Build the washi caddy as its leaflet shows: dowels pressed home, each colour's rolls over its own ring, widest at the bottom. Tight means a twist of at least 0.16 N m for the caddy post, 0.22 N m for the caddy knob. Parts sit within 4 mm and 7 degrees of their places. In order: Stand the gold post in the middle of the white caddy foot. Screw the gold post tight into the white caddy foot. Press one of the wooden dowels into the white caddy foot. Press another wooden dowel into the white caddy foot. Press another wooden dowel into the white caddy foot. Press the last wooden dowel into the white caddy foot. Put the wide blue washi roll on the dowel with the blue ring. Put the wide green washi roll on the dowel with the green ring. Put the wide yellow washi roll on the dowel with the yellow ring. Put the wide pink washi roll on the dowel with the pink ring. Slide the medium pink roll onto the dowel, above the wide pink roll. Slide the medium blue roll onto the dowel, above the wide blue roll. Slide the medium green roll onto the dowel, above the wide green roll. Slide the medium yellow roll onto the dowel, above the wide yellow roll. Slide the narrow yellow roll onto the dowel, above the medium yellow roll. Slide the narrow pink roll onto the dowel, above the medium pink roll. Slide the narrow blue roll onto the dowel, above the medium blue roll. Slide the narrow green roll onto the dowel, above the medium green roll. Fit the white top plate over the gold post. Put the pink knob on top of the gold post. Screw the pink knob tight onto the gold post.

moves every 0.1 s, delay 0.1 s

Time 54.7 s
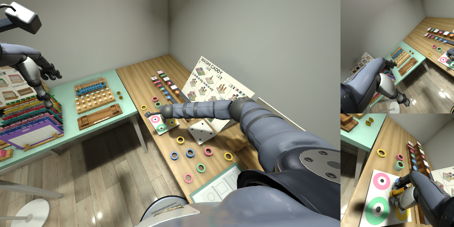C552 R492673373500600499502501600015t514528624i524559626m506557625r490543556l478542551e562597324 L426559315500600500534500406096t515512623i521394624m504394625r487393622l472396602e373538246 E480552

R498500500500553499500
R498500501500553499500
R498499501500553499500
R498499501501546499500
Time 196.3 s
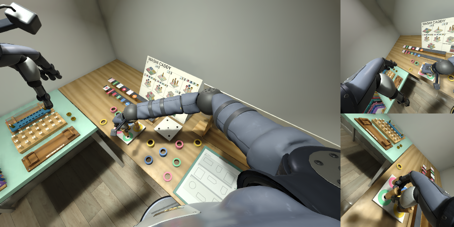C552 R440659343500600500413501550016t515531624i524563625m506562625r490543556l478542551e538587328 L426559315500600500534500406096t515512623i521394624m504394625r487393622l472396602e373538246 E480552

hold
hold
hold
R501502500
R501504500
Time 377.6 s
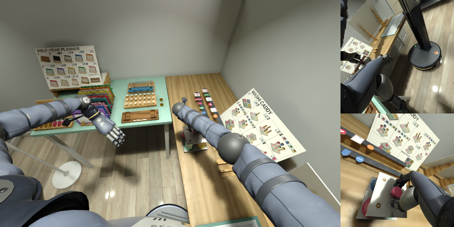C550 R540671357500600500599500487036t515521624i524573625m506572625r490541562l478540556e552596294 L422658339500600500417500556096t515534608i521373610m504372611r488372607l470377586e382574291 E512550

R501500499500463500500r500500502
R501500499500457500500r500500502
R501500499500452501500r500500502l500500501
R500499499500450501500e552492492
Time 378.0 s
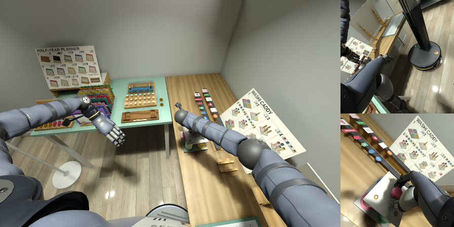C550 R540670357500600500592500539037t515521624i523573625m506573625r490541564l479539559e570600291 L422658339500600500417500556096t515534608i521373610m504372611r488372607l470377586e382574291 E512550

R500499500500450501500
R500500500500449501500
R500500500500449501500r500499501e540482492
R500499500500450501500
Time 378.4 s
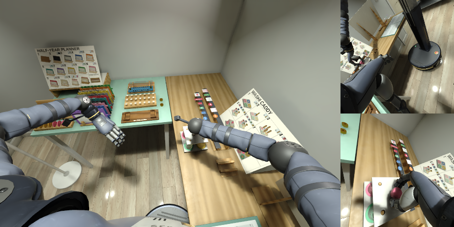C550 R540671357500600499539501592037t515521624i523573625m506573625r490541565l479539559e591596287 L422659339500600500417500556096t515534608i521373610m504372611r488372607l470377586e382574291 E512550

R500498500500452501500e525475499
R500498500500459501500
R500498501500466501500
R500499501500469502500e498470515
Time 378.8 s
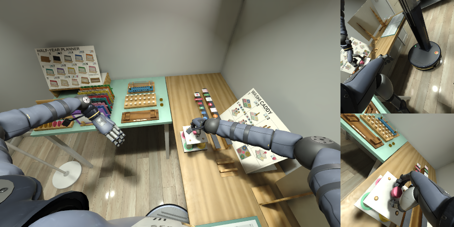C550 R540670356501600499470501595037t515521624i523573625m506573625r490540566l479539559e602586286 L422658339500600500417500556096t515534608i521373610m504372611r488372607l470377586e382574291 E512550

R501499502500475501500e494473515
R502498504501481501500e494484510
R501499502500484501500e496495504
R501498502500484500500
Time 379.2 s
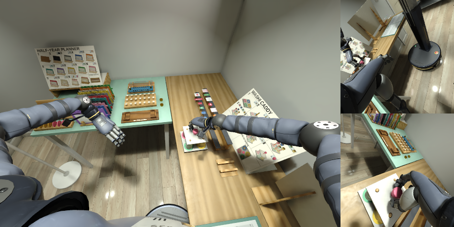C550 R540670356500600499436501577037t515521624i523573625m506573625r490540566l479539559e601576291 L422659339500600500417500556096t515534608i521373610m504372611r488372607l470377586e382574291 E512550

R499499501500483500500e502522490
R500500499500481500500
R501500499500475500500e494531489
R501499501501469500500e483533493
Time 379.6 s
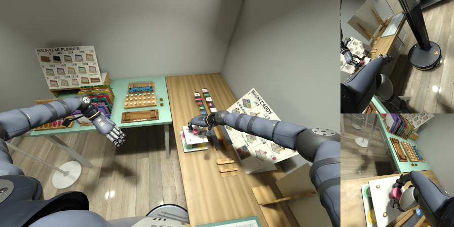C550 R540670357500600499418501558037t515521624i523573625m506573625r490540566l479539559e601583289 L422658339500600500417500556096t515534608i521373610m504372611r488372607l470377586e382574291 E512550

R501501499500465500500
R500500499500463500500t500505499i500497499m500498499r500500499
R499500500500463500500t500500501i501500500m500500501r500501500
R499499501500470500500t500507499i500497499m500497499r500501499l500500499
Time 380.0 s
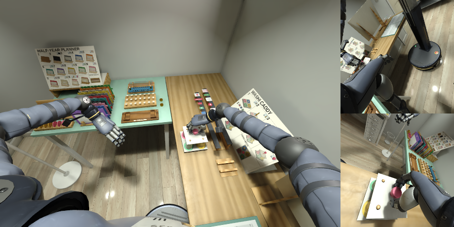C550 R541670357500600499401500511036t515522624i523572625m506573625r490540566l479539559e590592290 L422659339500600500417500556096t515534608i521373610m504372611r488372607l470377586e382574291 E512550

R499499500500484500500t501512497i499494499m500494498r500500497l501500498
Rt500499500i500500501m500499500r500500501l500500501
Ri500502501r500500501l500500501
Rt500502500i500501500m500501501
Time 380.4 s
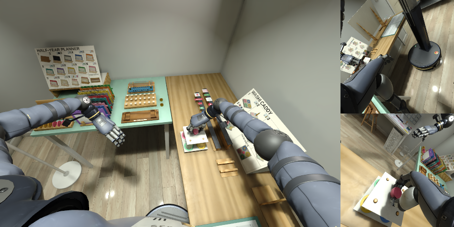C550 R541670356499600499401499483031t515524624i523569625m506570624r490540565l479539559e578591294 L422659339500600500417500556096t515534608i521373610m504372611r488372607l470377586e382574291 E512550

Rt501512498i500496499m500496499r500500498l500501498
Rt502519495i499492498m499492497r500500497l501500497
Rt502520494i499492498m499492497r500500497l501501497
Rt501519495i499492499m500492498r500500497l501501497
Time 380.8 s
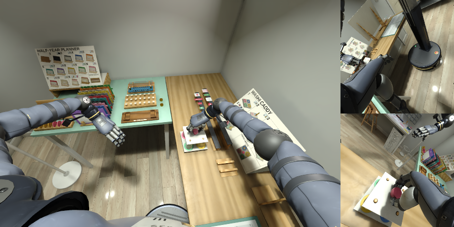C550 R541670356500600499401500483028t515526624i523568625m506569624r490540564l478539558e578591294 L422659339500600500417500556096t515534608i521373610m504372611r488372607l470377586e382574291 E512550

Ri499492498r500500497
Rm500492498l500500498
Rr500500497l500500498
Rl500500498
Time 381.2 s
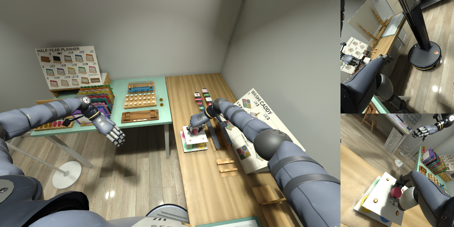C550 R541670357500600499401500483026t515526624i523567625m506568625r490540561l479540555e578591295 L422659339500600500417500556096t515534608i521373610m504372611r488372607l470377586e382574291 E512550

hold
R500500501500507500500r500501498l500501498
R500500501500522500500
R499500500501533500500
R500500500501536500500r500501498l500501499
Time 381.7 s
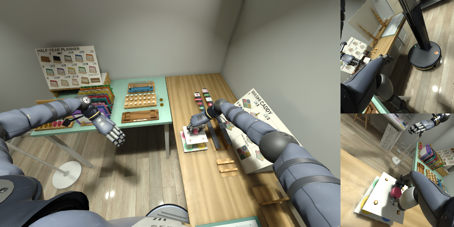C550 R541670357500600499400500498026t516526624i523567625m506568625r490541558l478541552e585592292 L422659339500600500417500556096t515534608i521373610m504372611r488372607l470377586e383574291 E512550

R500500501500535500500e532495486
R500500501500535500500
R500500501500532500500r499501499
R500500501500529501500
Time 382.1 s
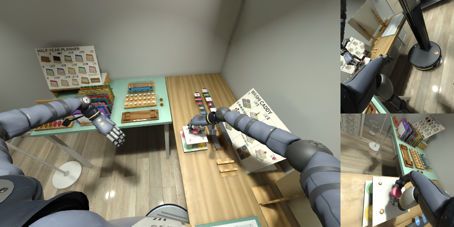C550 R541670357501600499413501549026t516526624i523567625m506568625r490542556l478542551e600590285 L422658339500600500417500556096t515534608i521373610m504372611r488372607l470377586e382574291 E512550

R500500501500527501500e508501494
R500500500500527500500e504516487
R500500501500530500500
R500500501500534500500
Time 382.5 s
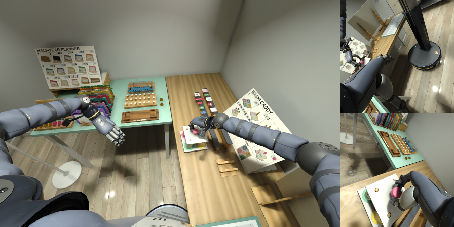C550 R540670356500600499445500583026t515527624i523567625m506568625r490543556l478542551e603593281 L422658339500600500417500556096t515534608i521373610m504372611r488372607l470377586e382573291 E512550

R501500501500537499500
R501500502500542499500
R501500502500548499500
R502500501500551499500e464521503
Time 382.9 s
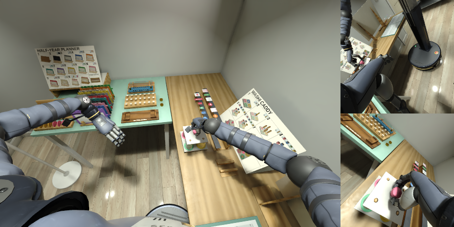C550 R540670357499600499491501600026t515526624i523567625m506568625r490543556l478542551e599602277 L422658339500600500417500556096t515534608i521373610m504372611r488372607l470377586e382574291 E512550

R502500501500552499500e459514510
R502500501500551499500e455507515
R502500501500551499500
R502500500499551499500
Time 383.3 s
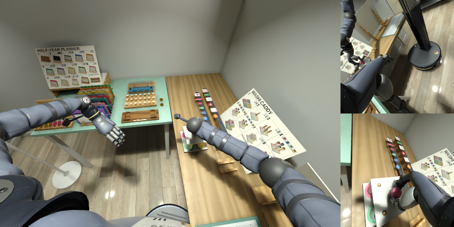C550 R541670357499600500570501571027t515526624i523567625m506568625r490543556l478542551e577609282 L422659339500600500417500556096t515534608i521373610m504372611r488372607l470377586e383574291 E512550

R502501499499550499500e450487522
R502501499499546499500e458474527
R502501499499541499500e460469524
R502500499500532500500t500511497i500496499m500496498
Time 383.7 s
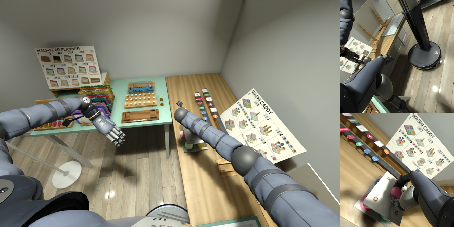C550 R541670357499600500599501515026t515526624i523567625m506568625r490543556l478542551e562604289 L422659339500600500417500556096t515534608i521373610m504372611r488372607l470377586e383574291 E512550

R502500499500516500500t500501500i500499500m500499500e481485509
Rt500499500i500502500m500501500
R501500499500500500500t500498500i500503500m500503500
Rt500498500i500504500m500504500
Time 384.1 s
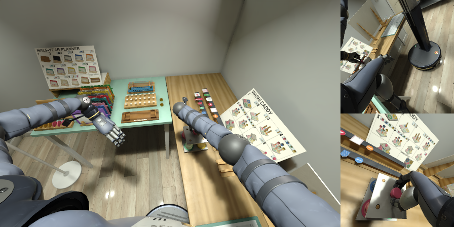C550 R541670357500600500599500485029t515524625i524567625m506568625r490543556l478542551e552596293 L422659339500600500417500556096t515534608i521373610m504372611r488372607l470377586e383574291 E512550

Ri500502500m500503500
Rm500501500
Ri500499500
hold
Rt500499500r500499501l500499501
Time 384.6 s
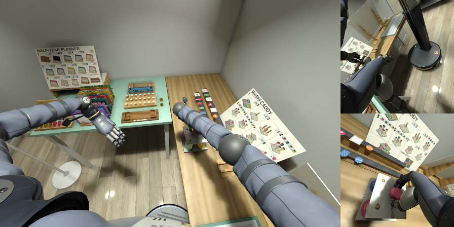C550 R541670357500600500599500486034t515522625i524570625m506572625r490543556l478542551e552596293 L422659339500600500417500556096t515534608i521373610m504372611r488372607l470377586e383574291 E512550

R500500500500493500500i500501501r501497503
R500500501500477500500m500501501r500498506l501497503
R501500500500465500500i500502501l501499505
R501500499500458500500l501499503e552505493
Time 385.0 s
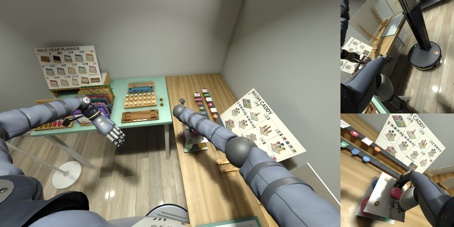C550 R541670357500600500600500509036t515521625i524571626m506572625r490540560l478540553e558599292 L422659339500600500417500556096t515534608i521373610m504372611r488372607l470377586e383574291 E512550

R501500499500453501500i500501500r500500502l500500502
R500500500500450501500r500500502l500500502
R499499500500449501500e549490490
R499499500500449501500r500500502
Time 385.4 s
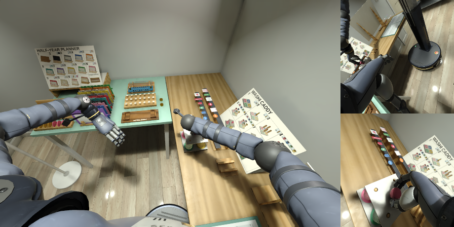C550 R541670357500600500569500572037t515521625i524572626m506573626r490540563l478539556e580599289 L422658339500600500417500556096t515534608i521373610m504372611r488372607l470377586e382573291 E512550

R500499500500450501500r500500502l500500502e541482491
R500500500500450501500r500500502
R500499501500450501500e528476498
R500499501501456501500r500500501l501500501
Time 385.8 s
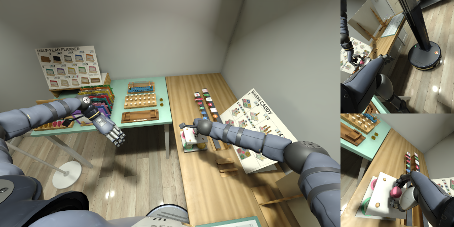C550 R541671356501600499500501600037t515521625i524572626m506573626r490540565l478539559e597592285 L422659339500600500417500556096t515534608i521373610m504372611r488372607l470377586e382574291 E512550

R500498502501463501500
R499499501500467501500
R500498502500473501500
R501498503500479501500e494479512
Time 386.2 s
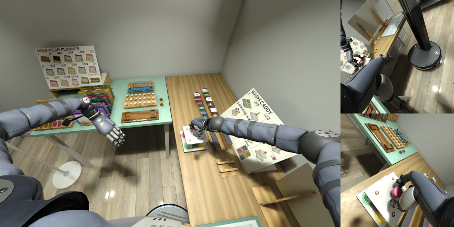C550 R540671356501600499447501585037t515521625i524572626m506573626r490540566l479539559e603582288 L422658339500600500417500556096t515534608i521373610m504372611r488372607l470377586e382574291 E512550

R501498503500482501500e496493505
R501499502500483501500
R500500501500483500500e501519491
R500499500500482500500
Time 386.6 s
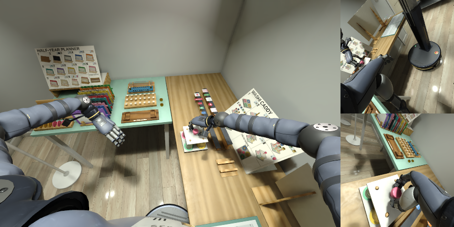C550 R541670357500600499426501568037t515521625i524572626m506573626r490540566l479539559e601578290 L422659339500600500417500556096t515534608i521373610m504372611r488372607l470377586e382574291 E512550

R501500500500476500500e494529490
R500500501501470500500e485532493
R500501499500467500500t500501500i500499500m500499500e476525500
R500500499500465500500
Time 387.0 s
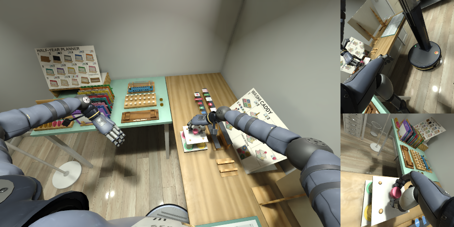C550 R541670357500600499404500529037t515521625i524572626m506573626r490540566l479539559e595592287 L422658339500600500417500556096t515534608i521373610m504372611r488372607l470377586e382573291 E512550

R500500499500464500500m500499500
R500500500500466500500t500501500
R499499500500479500500
R499499500500492500500
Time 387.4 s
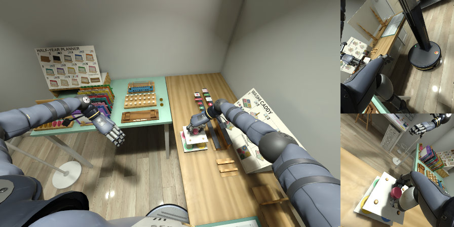C550 R541670356499600499401499485035t515522625i524571626m506572626r490540566l479539559e579592294 L422658339500600500417500556096t515534608i521373610m504372611r488372607l470377586e383573290 E512550

hold
Rt500505500i500495500m500495500
Rt500501500i500494500m500494500
Ri500494500m500494500
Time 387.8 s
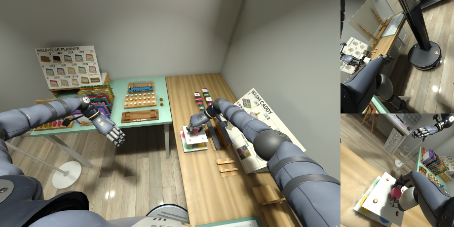C550 R540670357499600499401499483030t515524625i524568626m506569626r490540566l479539559e578592294 L422658339500600500417500556096t515534608i521373610m504372611r488372607l470377586e382573291 E512550

Rt500502499i500499499m500499499
Rt501511498i499497499m500497498r500500499l500500499
Rt501519495i499494498m500494497r500500497l500500497
Rt502523494i499490498m500491497
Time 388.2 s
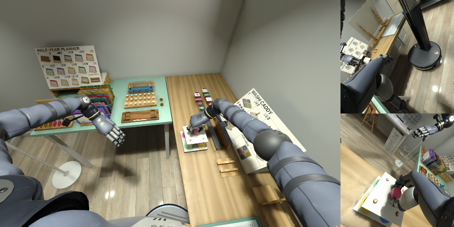C550 R541670356500600499401500483028t515524624i524567625m506568625r490540566l479539559e578592294 L422658339500600500417500556096t515534608i521373610m504372611r488372607l470377586e383573291 E512550

Rt502521494i499490497r500500497
Rt502519495m500490497r500500497l501501498
Rl501501498
Rr500500497l501501498
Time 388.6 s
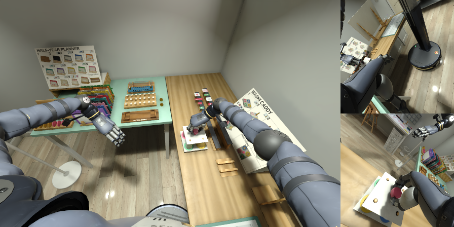C550 R541670356500600499401499483026t515526624i524566625m506567625r490540562l479540556e578592294 L422658339500600500417500556096t515534608i521373610m504372611r488372607l470377586e382573291 E512550

Rr500501497l500500498
hold
Rr500501497l500500498
hold
R500500500500503500500
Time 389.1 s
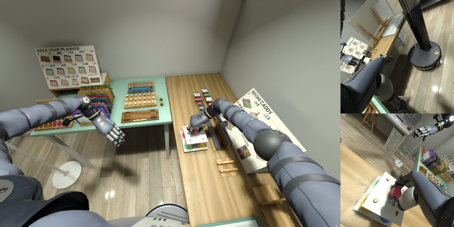C550 R541670357500600499401500483026t515525624i524566625m507567625r490541558l479540553e578592294 L422658339500600500417500556096t515534608i521373610m504372611r488372607l470377586e382573291 E512550

R500500500500515500500r500501499l500501499
R501500500500529499500
R501500500500535500500e543501480
R501500500501535500500r500501499
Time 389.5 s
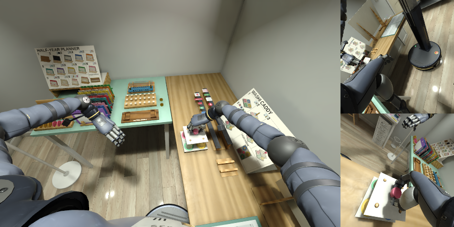C550 R541670357501600499401501512026t515526624i524566625m507567625r490542557l478541551e588593290 L422658339500600500417500556096t515534608i521373610m504372611r488372607l470377586e382573291 E512550

R501500501501535500500
R501500501500533500500
R501500500500530500500
R501500500500527500500e510493497
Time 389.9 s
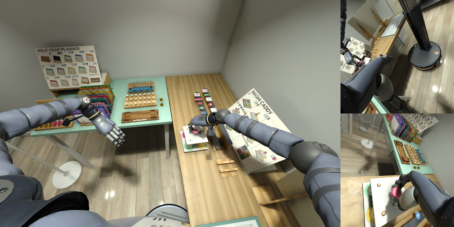C550 R541670357501600499419501558026t516526624i524566625m507567625r490543556l478542551e601591285 L422658339500600500417500556096t515534608i521373610m504372611r488372607l470377586e383574291 E512550

R501500500500526501500
R500500500500528500500
R500500500500531500500
R501500500500534500500
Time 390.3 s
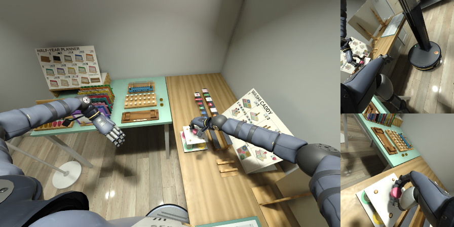C550 R540670357500600499449500586026t515526624i524566625m507567625r490543556l478542551e604590282 L422659339500600500417500556096t515534608i521373610m504372611r488372607l470377586e382574291 E512550

R501500500500539500500
R501500501500545499500
R501500501500550499500e469523502
R501500501500551499500
